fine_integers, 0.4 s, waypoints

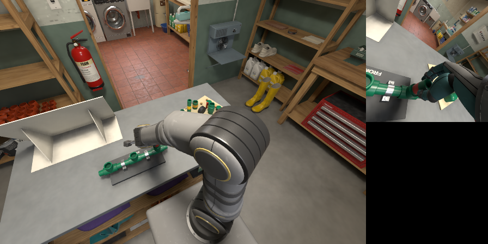R 410 57 938, 1 -1 -100, 86 -50 1, 22, tips 12 22 104, 20 56 105, 6 57 105. Base. Camera 9 123 1511, 58 -30 -75, -46 -89 0
40957,5688,93822,27145,15586,110,2224,1222,2151,10404,2045,5604,10513,576,5667,10498,0,0,0

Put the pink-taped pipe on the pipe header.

42114,5378,97294,26848,16056,90,3675,1218,1492,10372,2045,6304,10513,576,6467,10499,6,3,-1
